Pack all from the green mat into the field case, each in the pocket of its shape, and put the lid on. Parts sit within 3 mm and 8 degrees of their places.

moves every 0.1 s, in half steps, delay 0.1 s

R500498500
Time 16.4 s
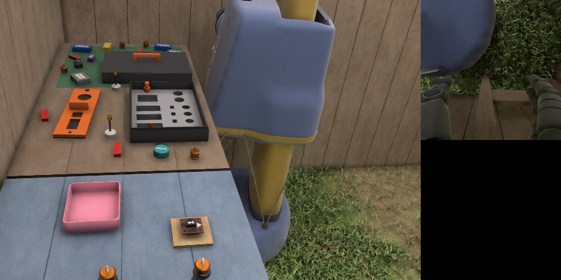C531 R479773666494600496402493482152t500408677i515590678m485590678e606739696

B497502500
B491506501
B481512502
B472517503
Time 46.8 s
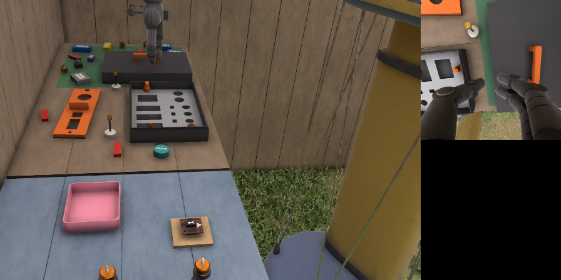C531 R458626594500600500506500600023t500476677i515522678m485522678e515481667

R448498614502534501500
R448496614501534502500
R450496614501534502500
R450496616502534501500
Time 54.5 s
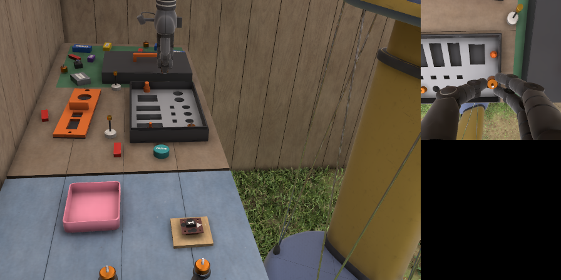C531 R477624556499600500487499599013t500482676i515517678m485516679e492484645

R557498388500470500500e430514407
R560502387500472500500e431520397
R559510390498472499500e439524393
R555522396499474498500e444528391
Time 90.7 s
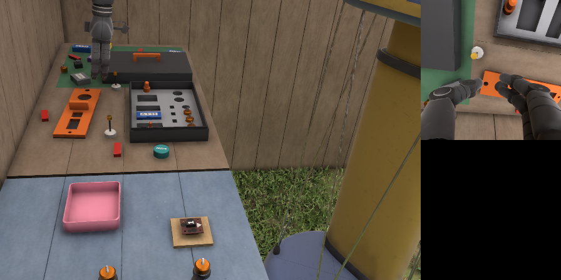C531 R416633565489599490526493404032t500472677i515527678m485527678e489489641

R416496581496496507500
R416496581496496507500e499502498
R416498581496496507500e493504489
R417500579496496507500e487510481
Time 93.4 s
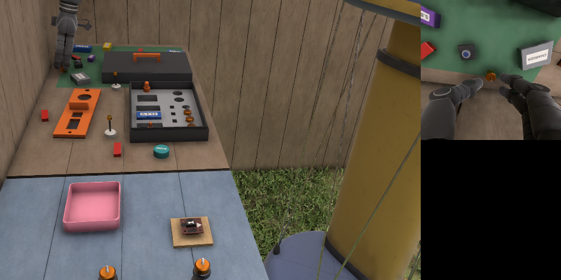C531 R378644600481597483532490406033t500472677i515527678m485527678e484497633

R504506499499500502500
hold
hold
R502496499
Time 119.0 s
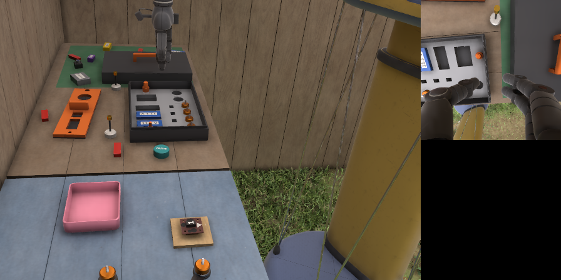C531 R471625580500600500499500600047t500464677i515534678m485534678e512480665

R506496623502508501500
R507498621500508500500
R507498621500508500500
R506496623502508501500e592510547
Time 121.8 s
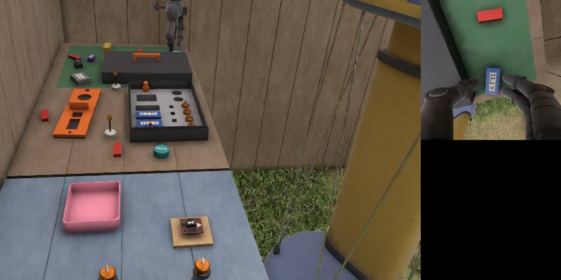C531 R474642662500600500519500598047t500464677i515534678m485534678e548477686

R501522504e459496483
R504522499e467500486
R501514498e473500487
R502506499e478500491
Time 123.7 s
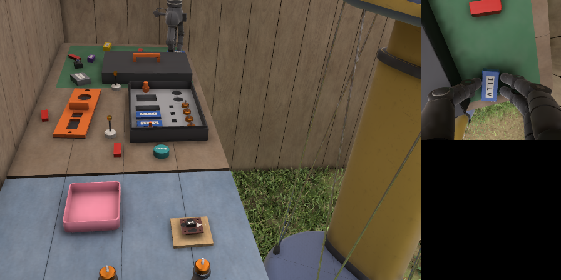C531 R474647664501600500519500598035t500471677i515528678m485529678e542476683

Rt500501500i500499500m500495500
Rt500502499i500498499m500499500
Rt500506498i500496498m500498499
Rt500509497i500493498m500496498
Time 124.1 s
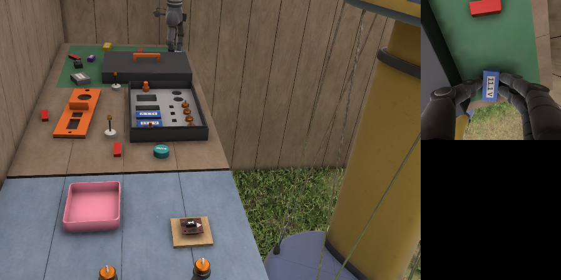C531 R474647664501600500519500598032t500472677i515526678m485527678e542476683

Rt500510497i500493498m500494498
R502488499
R502472499i500492498
R502450492500504500500
R501430482500510500500
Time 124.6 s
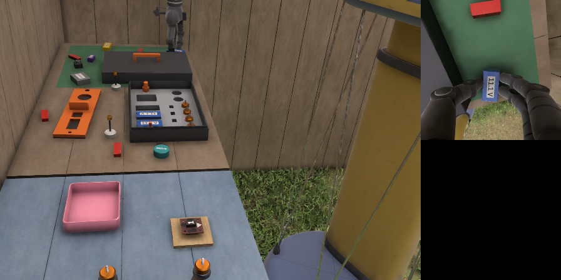C531 R474644664501600500519500598031t500473677i515526678m485526678e546475685

R500420460500522500500e535494515
R499424435500538500500e523502507
R496440417500550500500e502510501
R496462411501554498500
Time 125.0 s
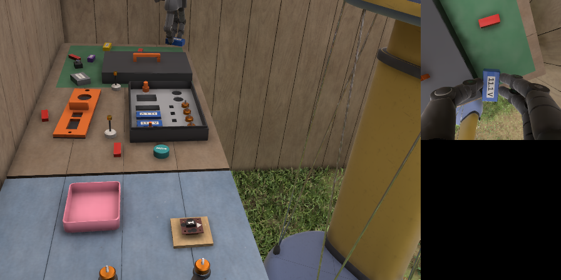C531 R474629654500600500539500592031t500473677i515526678m485526678e552474687

R493478408500554500500
R495490408500554500500
R497494407498554499500
R499496410498554499500
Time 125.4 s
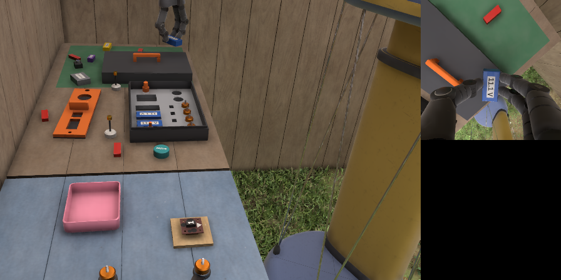C531 R472625635500600500572500569031t500473677i515526678m485526678e545476685

R499496410498556499500e449514476
R499496410501556498500e444516472
R497496409500556500500e440514469
R497496407500554500500e439510467
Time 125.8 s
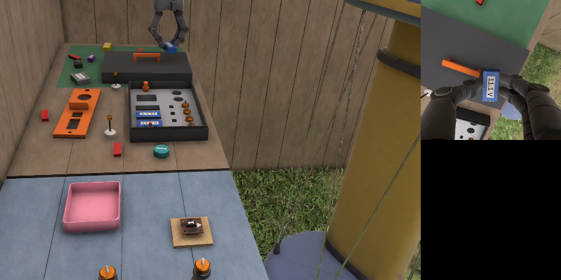C531 R471625615500600500594500535031t500473677i515526678m485526678e533479679

R499498410500554500500
R497496409498554499500
R499496410498556499500
R498496411500556500500
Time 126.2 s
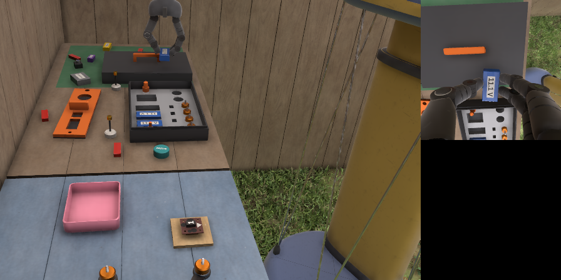C531 R470625596500600499600500495031t500473677i515526678m485526678e520480671

R499496410500556500500
R499496410500554500500
R498496411500554500500
R497496409500556500500
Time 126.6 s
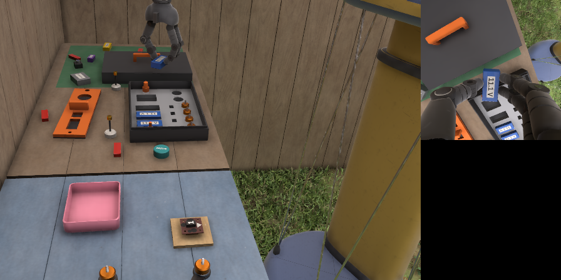C531 R469625577500600500590500456031t500473677i515526678m485526678e505483660

R499498410500556500500e437510439
R499498410500554500500e438504437
R497498409500554500500
R497502409499556502500
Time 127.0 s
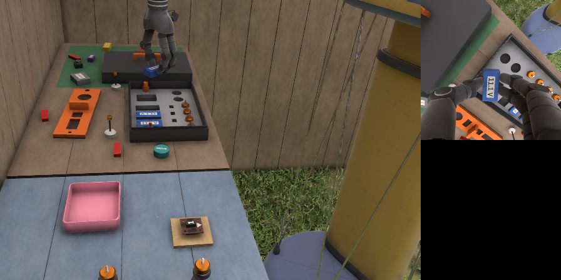C531 R468625558500600500565500424031t500473677i515526678m485526678e491484645

R498512411499556502500
R500522412498554499500
R499534422498546499500
R501548444500534500500e464528439
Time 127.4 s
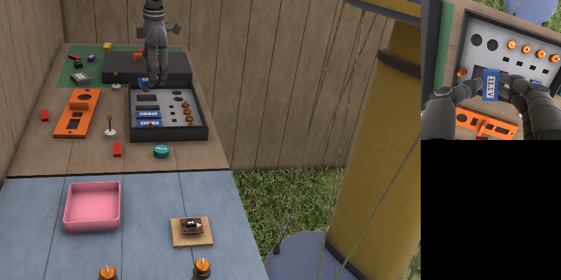C531 R466629538500600499530499405031t500473677i515526678m485526678e481490629

R501550469499522502500
R502538488
R502520499
hold
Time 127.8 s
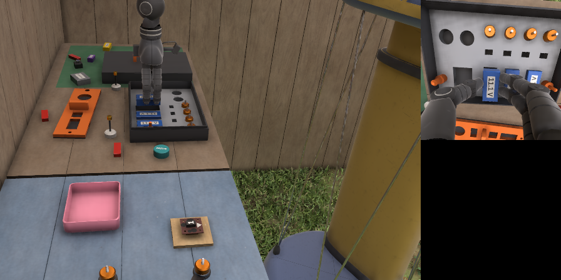C531 R466639533499600500517500401031t500473677i515526678m485526678e477494623

R504498499
R502496499500500500500
hold
R500500500
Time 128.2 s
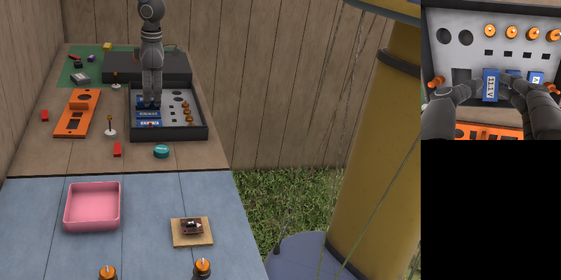C531 R466640533499600499517499401031t500473677i515526678m485526678e477494623

R499506502500502500500
R499510504
R501510502
R504510501499500502500
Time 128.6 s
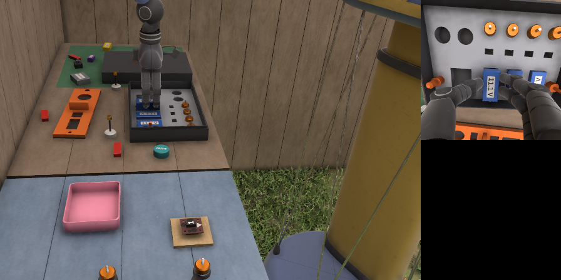C531 R465642533500600499516499401031t500473677i515526678m485526678e477495623

R502510499
R502506499
hold
hold
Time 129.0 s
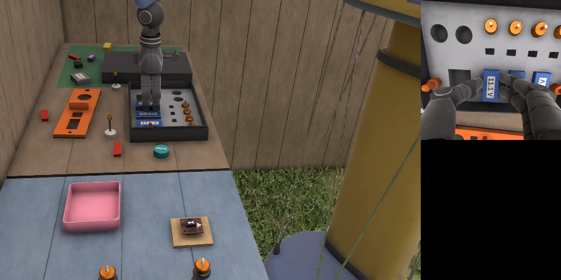C531 R466644533499600499516499401030t500473677i515526678m485526678e477496623

R502500499t500504499i500496499m500497499
Rt500501500i500499500m500499500
Rt500498500i500502500m500502500
Rt500497500i500503500m500503500
Ri500503500m500503500
Rt500498500
Ri500502500m500501500
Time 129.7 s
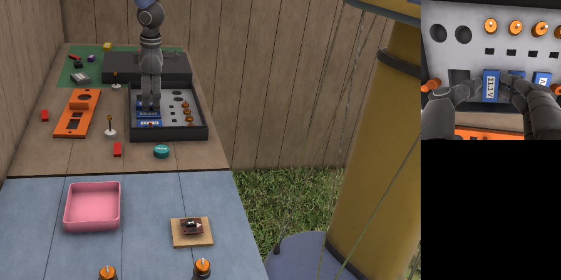C531 R465644533499600499516499401037t500470677i515529678m485529678e477496622

hold
R502490499t500499500i500502500
R502478499501500498500t500499500i500502500
R502470499t500499500i500501500
R502470499
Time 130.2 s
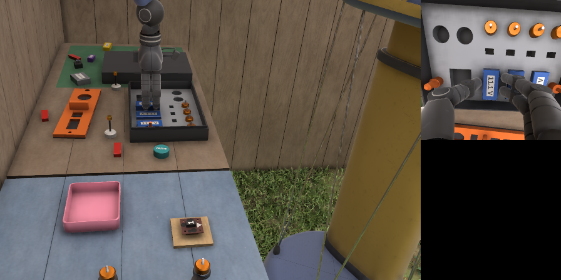C531 R466641533500600499516499401039t500469677i515530678m485529678e478495623

R502478501
R502488501502502499500i500499500
hold
hold
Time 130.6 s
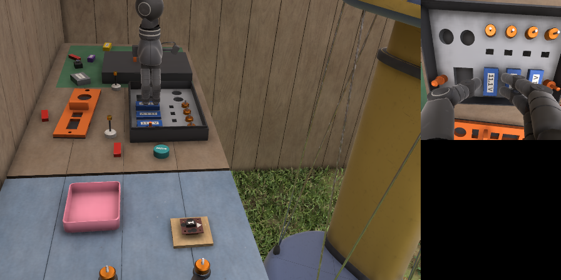C531 R466638533500600500515500401039t500468677i515530678m485530678e478494623

hold
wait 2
R504498499
R504498499
hold
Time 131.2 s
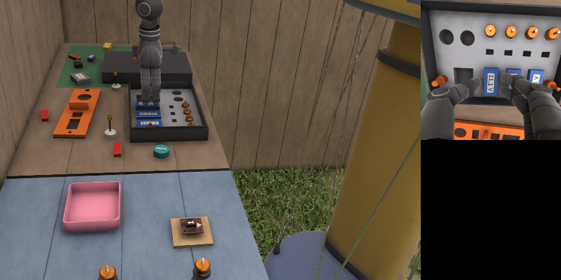C531 R466638533500600500515500401039t500468677i515530678m485530678e478494623

hold
Rt500505500i500495500m500496500
R500498500
Rt500505500i500495500m500496500
R501498498t500505500i500495500m500496500
R501498498t500505500i500495500m500496500
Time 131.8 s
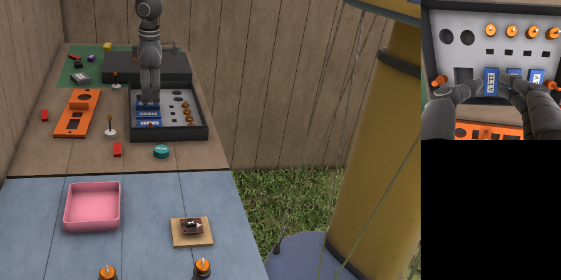C531 R465639533500600500515500401029t500474677i515524678m485526678e477494623

R499498498t500505500i500495500m500496500
Rt500505500i500495500m500496500
R501498498t500505500i500495500m500496500
R501498498t500505500i500495500m500496500
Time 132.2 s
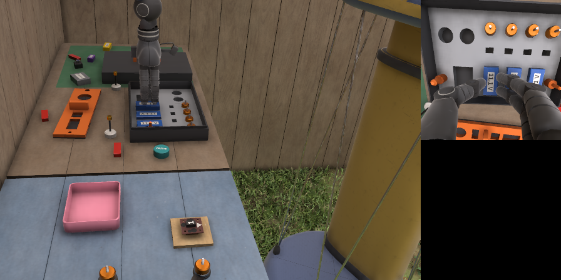C531 R465639533500600500515500401017t500480677i515519678m485521678e477494623

R501498498t500505500i500495500m500496500
R501498498t500504500i500496500m500496500
R501498498m500496500
R501504498m500496500
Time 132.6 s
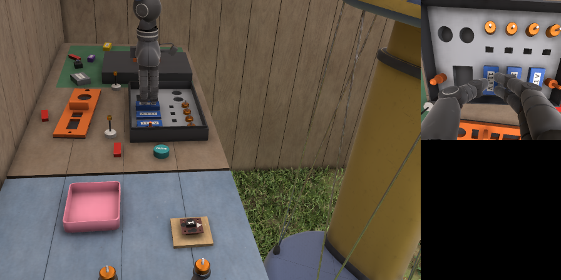C531 R464639533500600500515500401007t500486677i515513678m485516678e477495623

R501512498t500503499i500498499m500499500e497502495
R502516499t500500499i500499500m500498500e497504495
R502516501t500499500e498508493
R502514501i500501501
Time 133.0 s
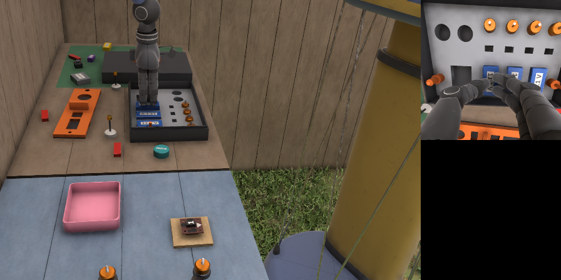C531 R464642532500600500515500401003t500487676i515512678m485513678e476495621

R502504501i500501500
R502494501t500502500i500498500m500499500
R502482501t500505499i500496499m500497499
R502474501t500507497i500495498m500495498
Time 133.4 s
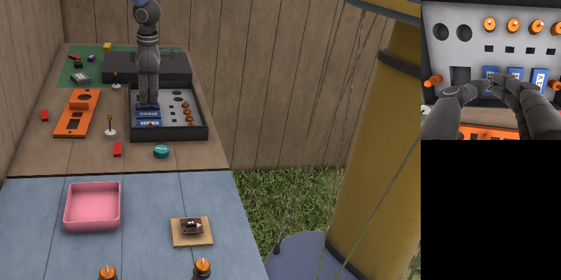C531 R464642533500600500515500401001t500488676i515511678m485512678e477495622

R502472499t500498501i500502501m500500501
R504482499t500495502i500504501
hold
R502496499m500501500
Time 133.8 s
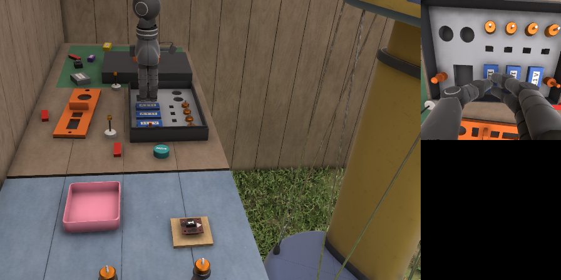C531 R464638533500600500515500401001t500488676i515511678m485511678e477494623

hold
hold
hold
R500482500t500492500i500509500m500509500
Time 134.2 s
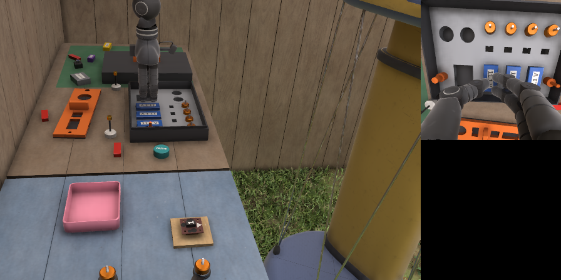C531 R464638533501600500515500401003t500486677i515512678m485512678e477494623

R494468505500504500500t500483500i500517500m500517500
R475462520500514500500t500476500i500524500m500524500
R453466538500524500500t500479500i500521500m500521500e516482530
R429474554500534500500e519480535
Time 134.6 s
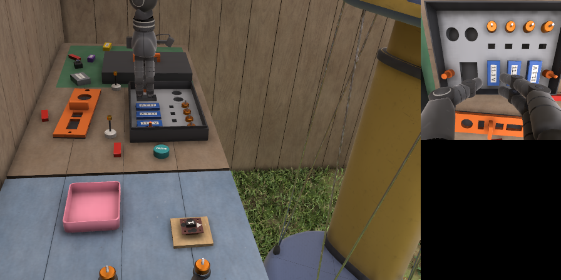C531 R458631537501600500506500400048t500464677i515534678m485534678e479490628

R415482564499542502500e519484533
R407488570501546502500
R407494570502548501500
R405496569502548501500
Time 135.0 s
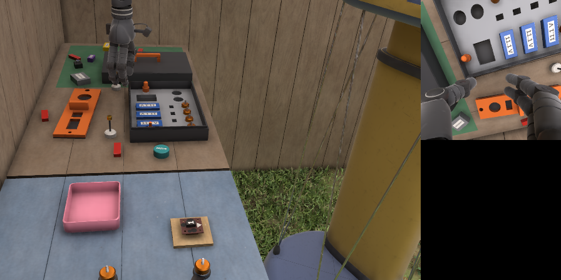C531 R439629551501600500473500404060t500458677i515540678m485540678e483488633

R407498572502548501500
R407498572501548502500e500502500
R409500570501546502500e496502493
R410506569501546502500e492510485
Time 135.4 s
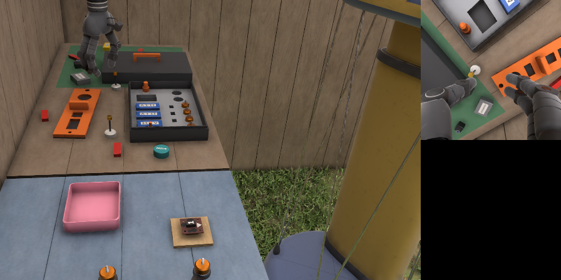C531 R418629567501600500441500419060t500458677i515540678m485540678e483488634

R415516566501544502500e486518477
R432530552501536502500e482524469
R451538535501524502500
R478536518501512502500
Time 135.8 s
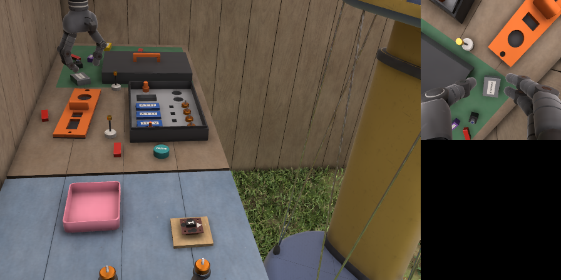C531 R403636578501600500422501437060t500458677i515540678m485540678e481492629

R494526506
R502512501501502502500
hold
hold
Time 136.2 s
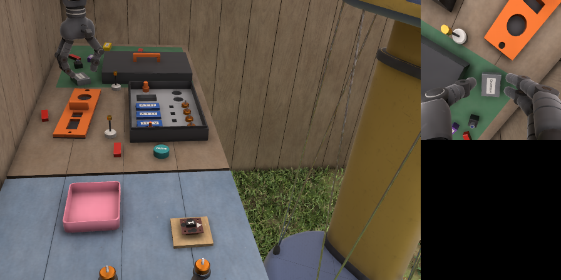C531 R402640579500600500420500440060t500458677i515540678m485540678e480494628

hold
R502504499
R500512500
R500518500
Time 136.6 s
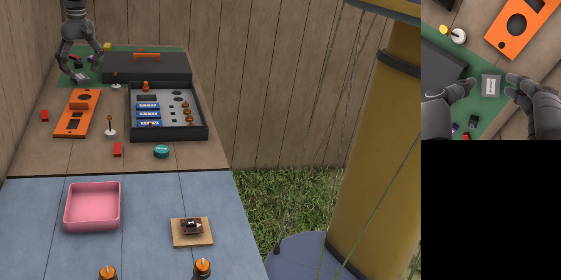C531 R401641579500600500420500439060t500458677i515540678m485540678e480495627

R502522499
R502520499
R502514499
R504506499
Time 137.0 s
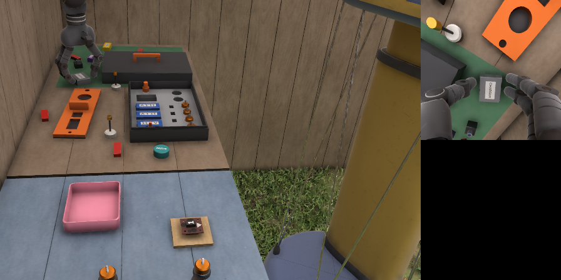C531 R401646579500600500421500439060t500458677i515540678m485540678e479497625

hold
hold
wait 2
Rt500505500i500496500m500496500
Ri500495500m500495500
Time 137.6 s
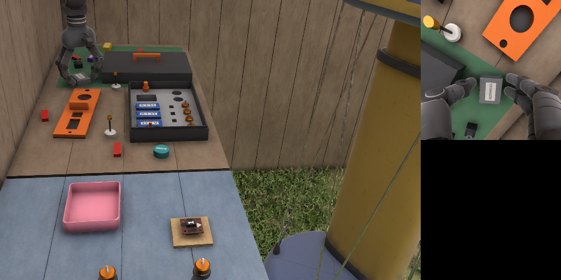C531 R401647579500600500420500439059t500458677i515540678m485540678e479498625

Rt500505500
Rt500505500i500495500m500495500
Rt500506500i500495500m500495500
Rt500506500i500495500m500495500
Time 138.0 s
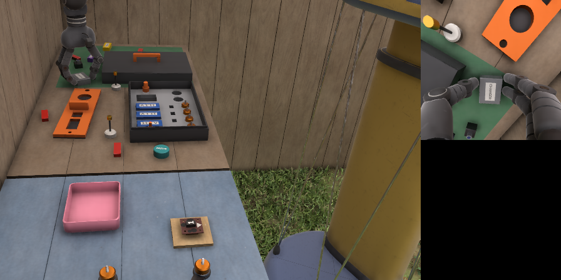C531 R401647579500600500420500439047t500465677i515534678m485534678e479498625

Rt500501500i500499500m500501500
Rt500503499i500498500m500498500
Rt500507498i500496499m500495499
Rt500509497i500494498m500493498
R502494499
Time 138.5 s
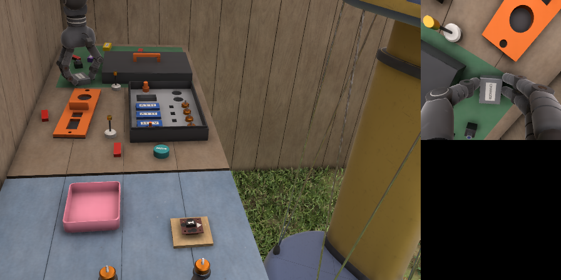C531 R401647579500600500420500439044t500467677i515533678m485533678e479498625

R502480499500498500500i500493499m500493499
R505460497t500508498
R516438495500494500500
R531422487500486500500e514466529
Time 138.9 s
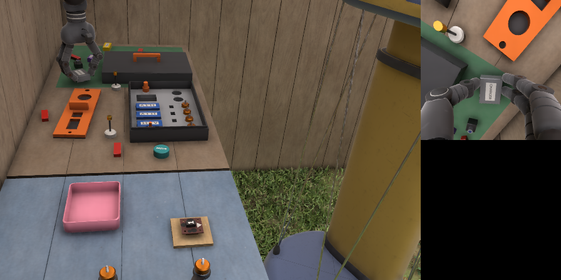C531 R402640579500600500422500438043t500467676i515533678m485533678e481494629

R558418474500472500500e518460537
R585428461500460500500e523464541
R604452455501452498500e524478537
R613474451501446498500e519490527
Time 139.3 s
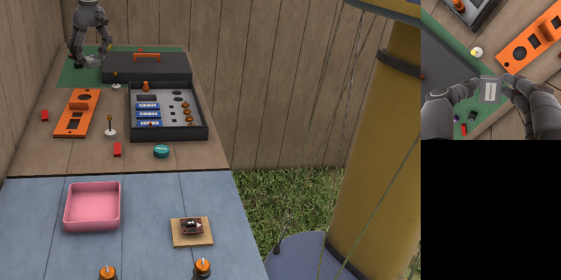C531 R418626572499600500441499419043t500467676i515533678m485533678e487486639

R618490449501444496500e512496516
R617494446499444498500e509500511
R619500447499444498500e508504509
R618502449501444498500e501502502
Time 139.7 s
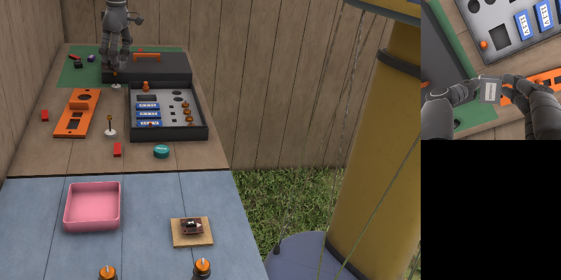C531 R443625561499600500479500402043t500467676i515533678m485533678e490485643

R611508451501448498500
R600516455499452498500
R576526469499466498500
R548536481501478498500
